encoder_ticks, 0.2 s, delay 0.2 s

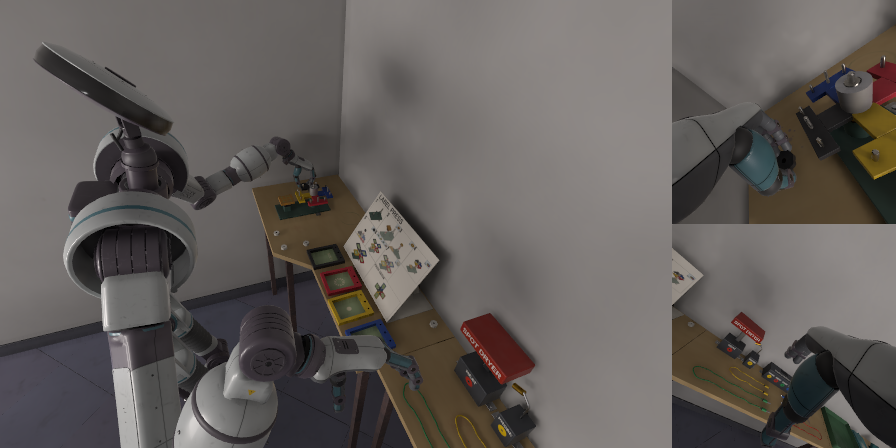R joints 1 43 55 141 50 -97 3, 396 -574 386, 27 -26 -93, 95 -11 30, 119, tips 21 -14 152, 30 130 154, 6 130 155. L joints 22 42 17 82 48 -71 -19, 636 677 53, -1 0 -100, -100 0 1, 30, tips 22 -31 153, 34 -81 155, 9 -81 154. Torso joints 555. Base. Camera 200 -827 1019, 30 72 -62, 93 -36 3
2054,2542,2672,3650,2617,948,2085,119,21,-14,152,30,130,154,6,130,155,2294,2527,2237,2977,2595,1238,1830,30,22,-31,153,34,-81,155,9,-81,154,555,0,0,2048

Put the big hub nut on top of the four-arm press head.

2054,2542,2671,3650,2617,949,2085,119,21,-14,152,30,130,154,6,130,155,2277,2489,2267,3072,2431,1291,2009,15,24,-54,147,32,-69,151,8,-71,150,555,0,0,2048
